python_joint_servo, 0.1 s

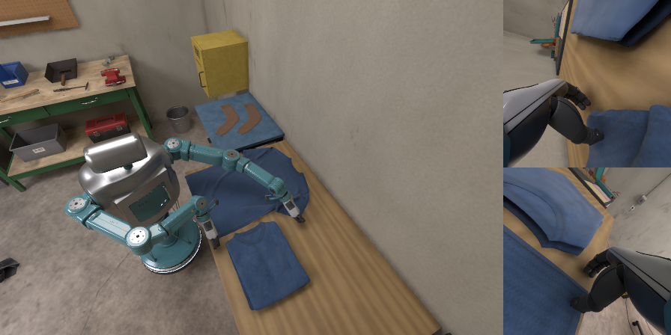R joints 96 -11 -94 80 49 -101 114, 521 92 815, 0 0 -100, 91 -42 0, 55, tips 15 12 124, 22 81 125, 4 82 125. L joints 90 38 -75 37 71 -39 -33, 762 476 817, 21 45 -87, -91 42 0, 55, tips 15 -12 125, 20 -81 125, 4 -82 125. Torso joints 181. Base. Camera 1012 -161 1924, -45 50 -75, 76 65 -2
right.servo_j([1.678, -0.187, -1.648, 1.390, 0.856, -1.770, 1.982])
right.gripper.move(0.055)
right.move_thumb(0.015, 0.012, 0.124)
right.move_index(0.022, 0.081, 0.125)
right.move_middle(0.004, 0.082, 0.125)
left.servo_j([1.576, 0.669, -1.313, 0.649, 1.238, -0.678, -0.574])
left.gripper.move(0.055)
left.move_thumb(0.015, -0.012, 0.125)
left.move_index(0.020, -0.081, 0.125)
left.move_middle(0.004, -0.082, 0.125)
torso.move(0.181)
base.move(0.000, 0.000, 0.000)

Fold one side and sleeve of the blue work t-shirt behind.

right.servo_j([1.671, -0.190, -1.652, 1.386, 0.846, -1.772, 1.982])
right.move_middle(0.004, 0.081, 0.125)
left.servo_j([1.576, 0.663, -1.312, 0.638, 1.242, -0.680, -0.583])
left.move_thumb(0.015, -0.011, 0.125)
left.move_index(0.021, -0.082, 0.125)
